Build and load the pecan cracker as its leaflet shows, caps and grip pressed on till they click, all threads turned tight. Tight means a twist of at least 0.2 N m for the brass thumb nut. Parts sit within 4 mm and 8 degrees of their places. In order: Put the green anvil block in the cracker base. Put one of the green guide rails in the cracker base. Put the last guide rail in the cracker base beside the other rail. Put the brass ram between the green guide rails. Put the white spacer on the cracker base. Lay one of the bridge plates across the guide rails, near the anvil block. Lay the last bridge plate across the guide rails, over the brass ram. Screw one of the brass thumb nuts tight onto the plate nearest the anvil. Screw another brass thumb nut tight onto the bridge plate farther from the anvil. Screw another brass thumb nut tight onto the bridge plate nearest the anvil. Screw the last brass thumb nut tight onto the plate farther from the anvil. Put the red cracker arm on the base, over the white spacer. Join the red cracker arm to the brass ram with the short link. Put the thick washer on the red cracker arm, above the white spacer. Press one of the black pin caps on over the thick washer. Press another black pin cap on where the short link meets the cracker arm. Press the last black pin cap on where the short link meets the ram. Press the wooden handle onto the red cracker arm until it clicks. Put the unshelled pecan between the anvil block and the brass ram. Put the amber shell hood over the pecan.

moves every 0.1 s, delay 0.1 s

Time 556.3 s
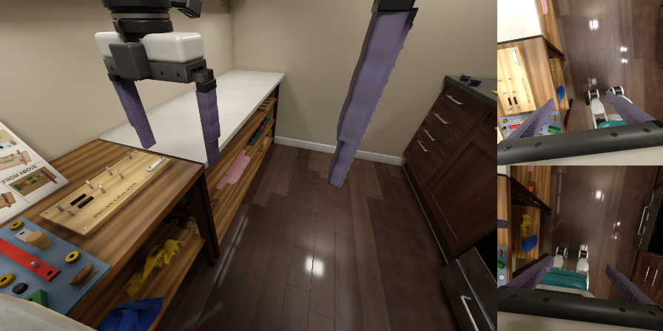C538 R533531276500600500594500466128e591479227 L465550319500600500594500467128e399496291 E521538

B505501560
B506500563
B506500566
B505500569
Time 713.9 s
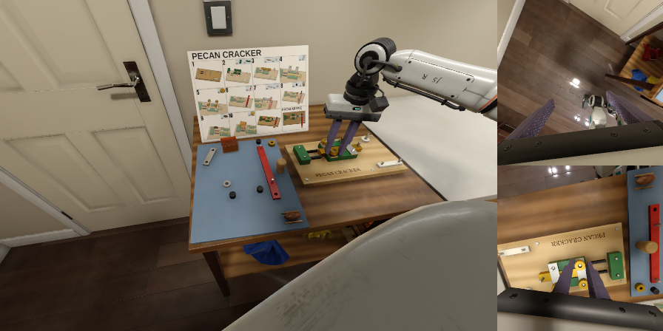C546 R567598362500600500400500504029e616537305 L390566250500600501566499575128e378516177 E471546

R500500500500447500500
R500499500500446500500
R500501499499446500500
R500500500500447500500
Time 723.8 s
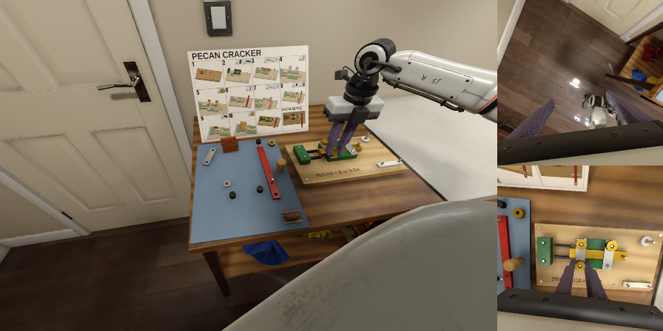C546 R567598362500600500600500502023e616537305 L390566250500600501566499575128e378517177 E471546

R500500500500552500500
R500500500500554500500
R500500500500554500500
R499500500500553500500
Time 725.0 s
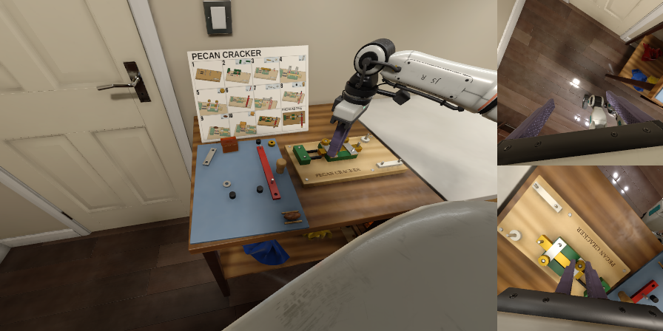C546 R567598361500600500424500435023e616537305 L390566250500600501566499575128e378517177 E471546

R500500501500553500500
R500500501501553500500
R500500501501554500500
R500500501501554500500
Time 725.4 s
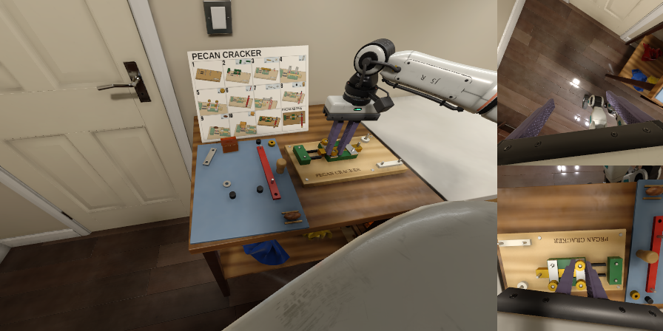C546 R567598361500600500401500511023e616537305 L390566250500600501566499575128e378517177 E471546

R500500501500554500500
R500500501500554500500
R500500501500554500500
R500500500501552500500
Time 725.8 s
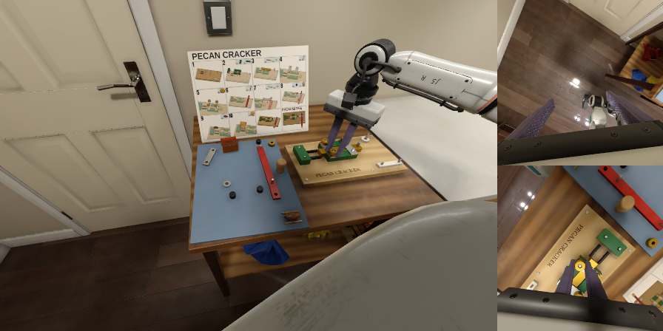C546 R567598361500600500442500581023e616537305 L390566250500600501566499575128e378517177 E471546

R500500500500544500500
R500500500500534500510
R500500500500519500506
R500500500500506500500
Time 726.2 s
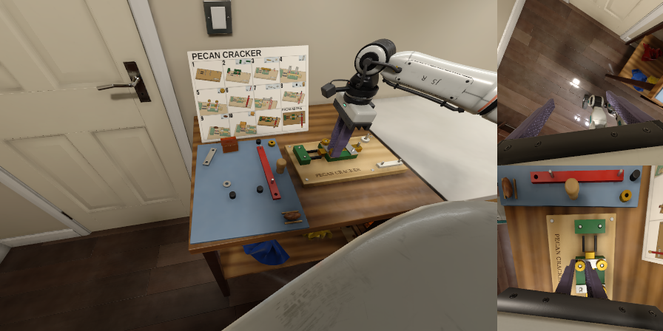C546 R567598361500600500505500600023e616537305 L390566250500600501566499575128e378517177 E471546

hold
hold
hold
R500500500500498500500
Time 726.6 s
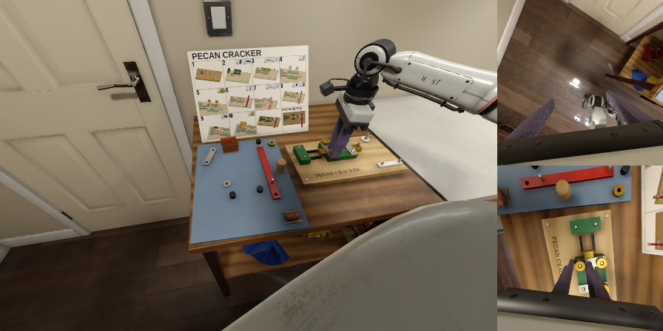C546 R567598361500600500511500599029e616537305 L390566250500600501566499575128e378517177 E471546

R500500500500486500500
R500500500500472500500
R500500500500460500500
R500500500500451500500
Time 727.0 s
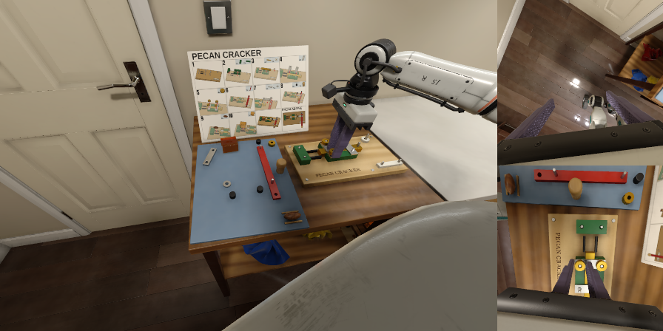C546 R567598361500600500489500599029e616538305 L390566250500600501566499575128e378517177 E471546

R500500500500447500500e500496500 Le500501500
R500500500500446500500
R500499501500446500500
R501501500500447500500
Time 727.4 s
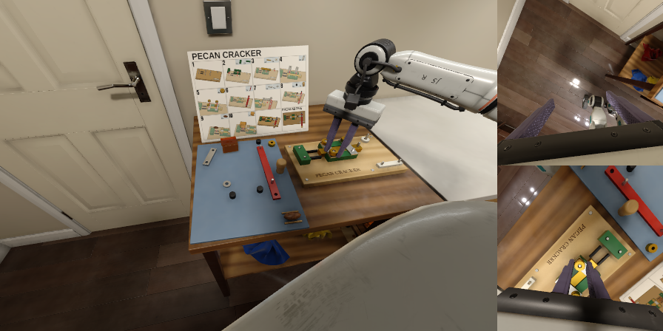C546 R567598362500600500421500562029e616537305 L390566250500600501566499575128e378517177 E471546

R500500500501447500500
R500500500501446500500
R500500500500446500500
R500500500500447500500
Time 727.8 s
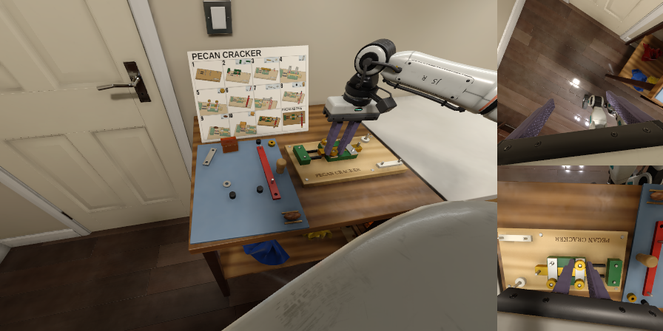C546 R567598362500600500401500484029e616537305 L390566250500600501566499575128e378517177 E471546

R500500500500447500500
R500500500500446500500
R500500500500446500500
R500500500500446500500
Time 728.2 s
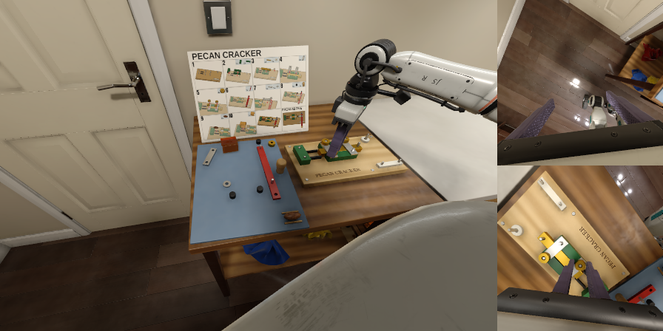C546 R567598362500600500445500416029e616537305 L390566250500600501566499575128e378517177 E471546

R500500500500446500500
R500500500500447500500
R500500500500447500500
R500500500500446499500
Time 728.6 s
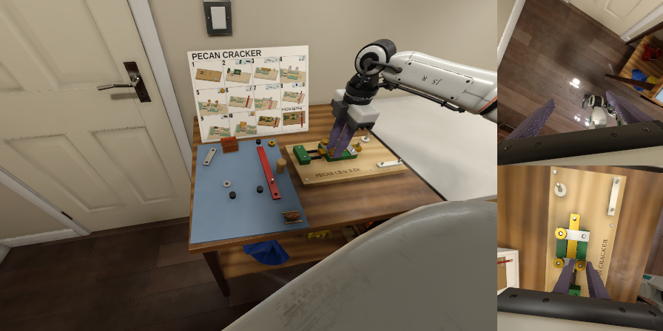C546 R567598362500600500525500403029e616537305 L390566250500600501566499575128e378517177 E471546

R500500500500446499500
R500500500500447500500
R500500500500447500500
R500500500500448500500
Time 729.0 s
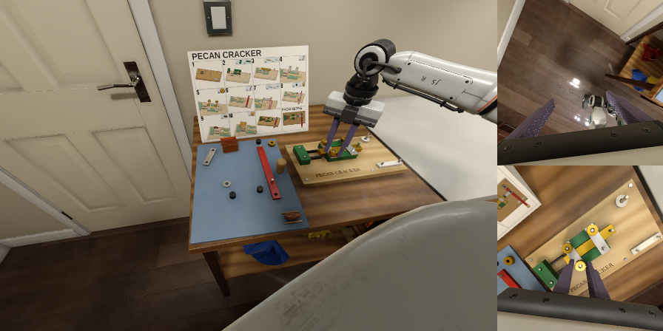C546 R567598362500600500588500453029e616538305 L390566250500600501566499575128e378517177 E471546

R500500500500455500500
R500500500500466500500e500496501 Le500501500
R500500500500481499500 Le502495500
hold
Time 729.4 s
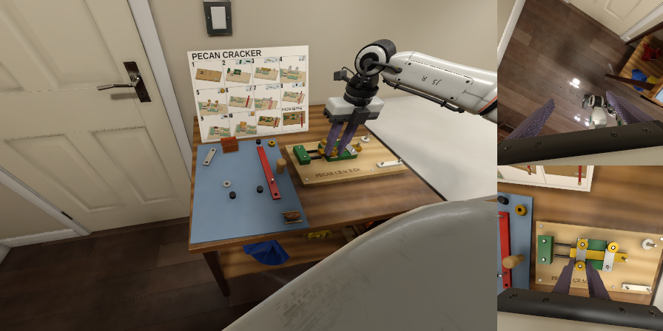C546 R567599361500600500598500519029e616537305 L390566250500600501566499575128e378518177 E471546

L500499500500500500500
R500500500500500500480 L500500500
hold
hold
hold
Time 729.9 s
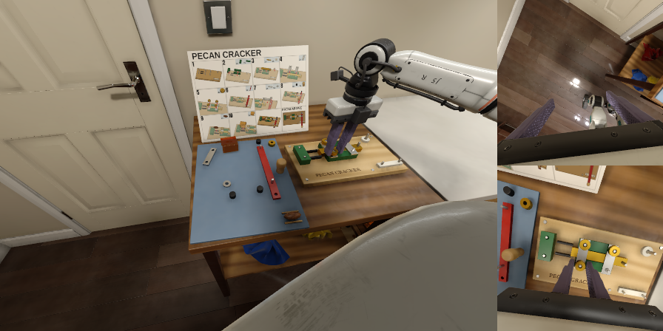C546 R567598362500600500597500524029e616537305 L390566250500600501566500575128e378516177 E471546

hold
hold
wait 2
R500500500500514500500
R500500500500530501500
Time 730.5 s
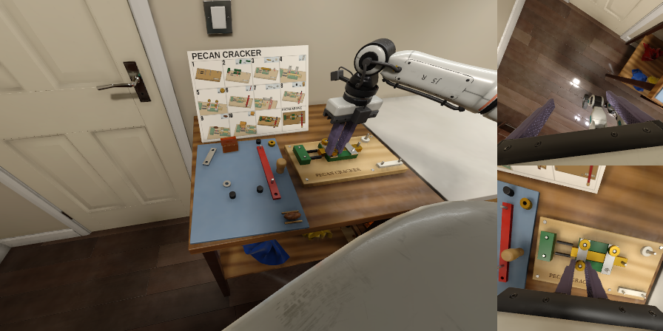C546 R567598362500600500598500521023e616537305 L390566250500600501566500575128e378516177 E471546

R500500500500541501500
R500500500500549500500
R500500500500553500500
R500500500500554500500
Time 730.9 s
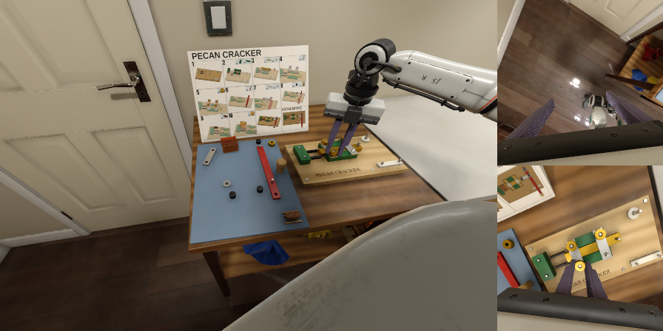C546 R567598362500600500590500456023e616537305 L390566250500600501566500575128e378516177 E471546

R499500500500554500500
R499500500500553500500
R499500500500553501500
R499500500500554501500
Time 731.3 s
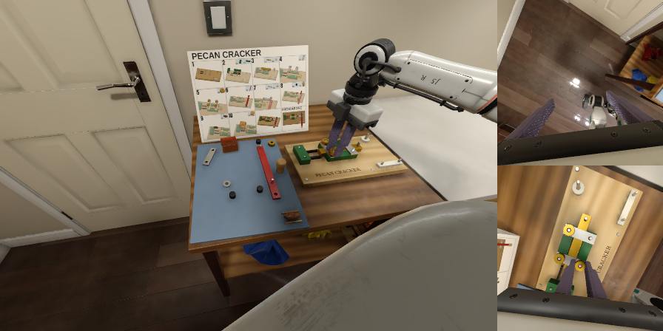C546 R567598362501600500528500404023e616537305 L390566250500600501566500575128e378516177 E471546

R499500500500554500500
R499500500500553500500
R499500500500553500500
R499500501501554500500
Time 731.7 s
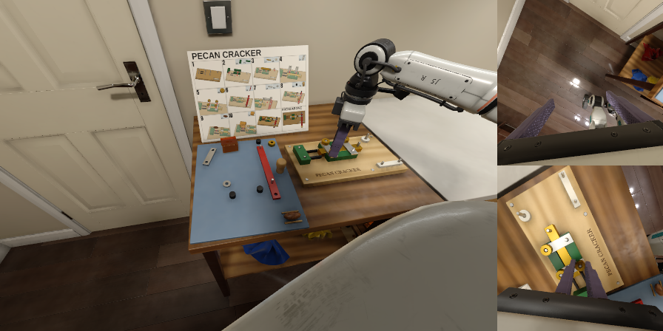C546 R567598361500600500448500414023e616537305 L390566250500600501566500575128e378516177 E471546

R499500501501554500500
R499500501501554500500
R499500501501554500500e501497500
R500500501501553500500
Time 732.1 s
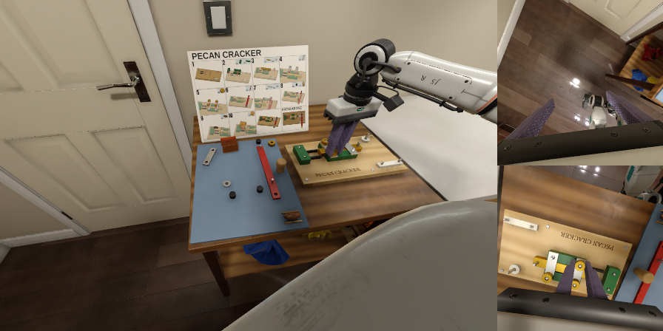C546 R567598361500600500402500481023e616538305 L390566250500600501566500575128e378516177 E471546

R500500501500553500500
R500500501500554500500
R500500501501554500500
R500500501501554500500
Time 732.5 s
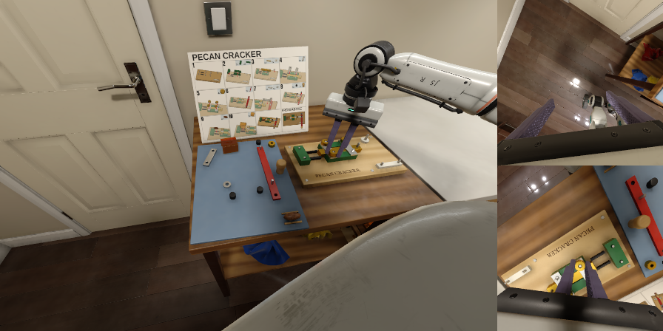C546 R567599361500600500419500559024e616538305 L390566250500600501566500575128e378516177 E471546

R500500500500555500500
R500500500500553500500
R500500500500545500500
R500500500500535500500
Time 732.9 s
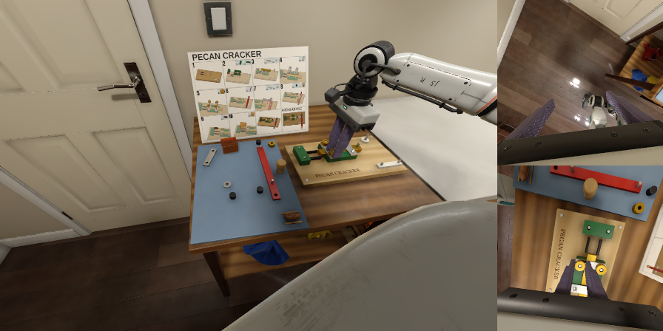C546 R567599361500600500486500599024e616538305 L390566250500600501566500575128e378516177 E471546

R500500500500520500500
hold
hold
R500500500500501500510
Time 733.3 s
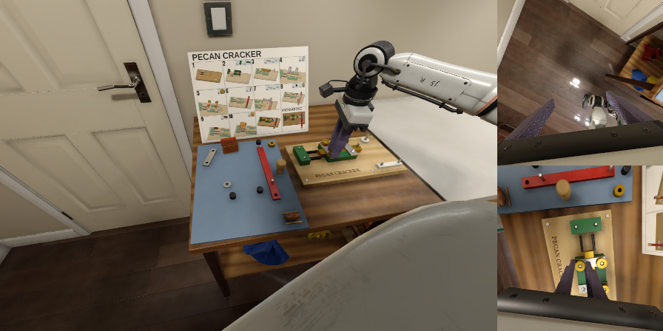C546 R567599361500600500510500599024e616538305 L390566250500600501566500575128e378516177 E471546

R500500500500501500506
hold
hold
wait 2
R500499500500499500500
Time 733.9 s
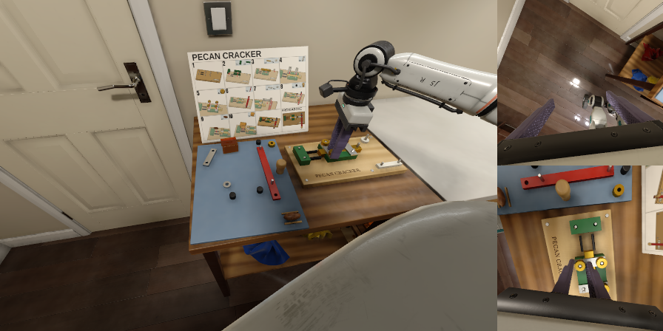C546 R567599361500600500511500599030e616538305 L390566250500600501566500575128e378516177 E471546

R500496500500495500500
R499491501500489500504
R494486503500480500500
R486483507500471500500
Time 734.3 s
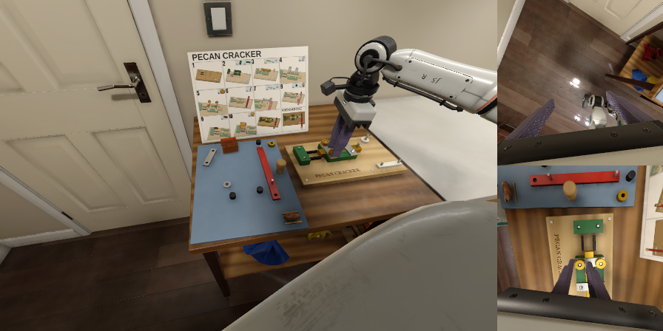C546 R567596362500600500498500600030e616538305 L390566250500600501566500575128e378516177 E471546

R475486512500465500500
R467492516500462500500
R462496518500461500500
R460498519500461500500
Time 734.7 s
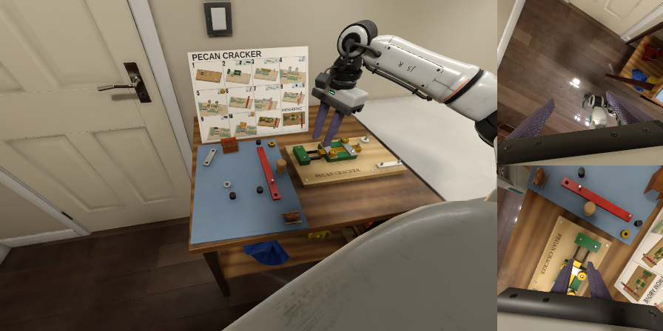C546 R555591368500600500446500584034e608540314 L390566250500600501566500575128e378516177 E471546

R459500520501460500500
R459501519501461500500
R460503519501465500500e463498520
R462505519501470500500
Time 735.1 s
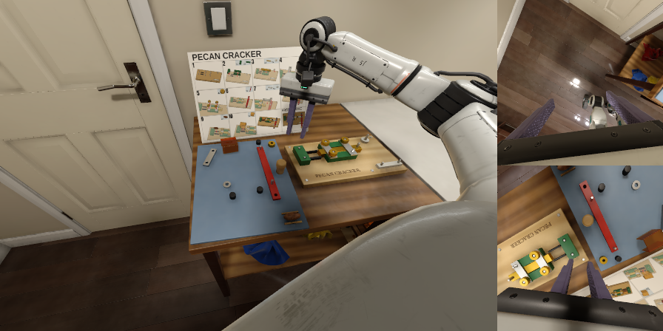C546 R536591376500600499408500539034e592542325 L390566250500600501566500575128e378516177 E471546

R467509516501479500500
R473513513501487500500
R483515509501494500500
R492514504
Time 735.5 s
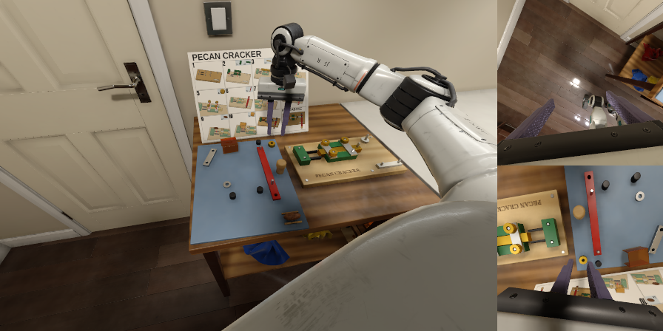C546 R523596383501600500401501511034e577542332 L390566250500600501566500575128e378516177 E471546

R497510501
R499507500
R500504500500500501500
hold
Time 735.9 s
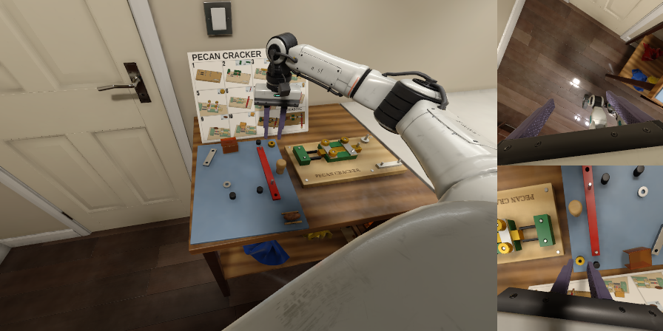C546 R521600383500600500401500511034e575544332 L390566250500600501566500575128e378516177 E471546

hold
hold
R500503500
R500508500
R500514500
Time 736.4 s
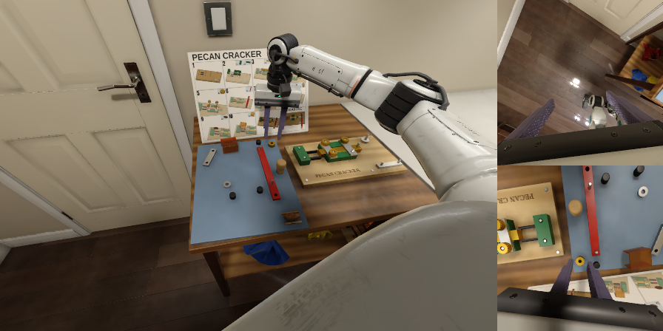C546 R521601383500600500401500511034e575544332 L390566250500600501566500575128e378516177 E471546

R500518500
R500515500
R500510500
R500505500
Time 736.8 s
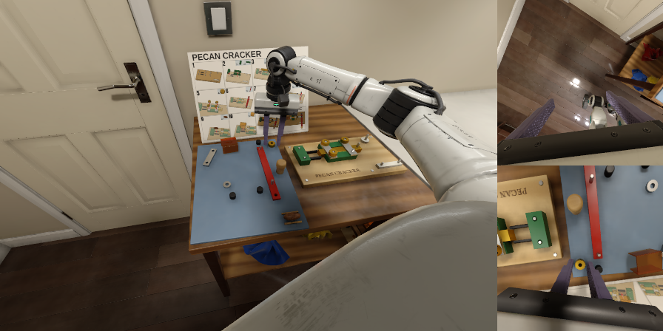C546 R521607383500600500401500511034e575546331 L390566250500600501566500575128e378516177 E471546

hold
hold
R500500500500500500476
hold
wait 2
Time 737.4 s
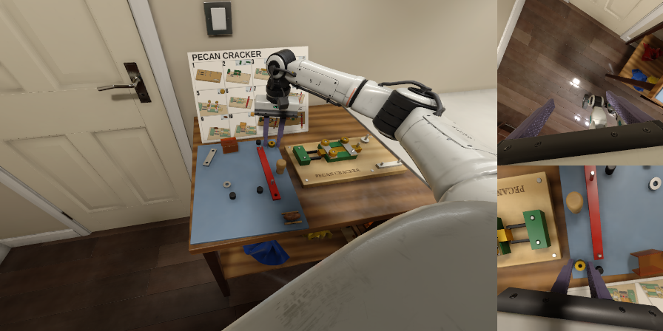C546 R521608383500600500401500511034e575547331 L390566250500600501566500575128e378516177 E471546

hold
hold
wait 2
R500496499500495500500
R500492499500488500500
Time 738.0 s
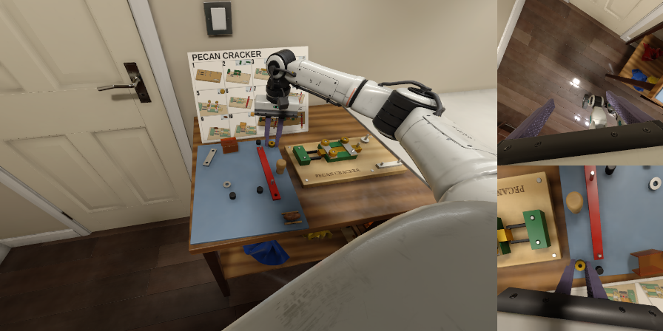C546 R521608383500600500400500510024e575547331 L390566250500600501566500575128e378516177 E471546

R500488500500478500500
R501485500500470500500
R503480500500464500500
R506477499500460500500
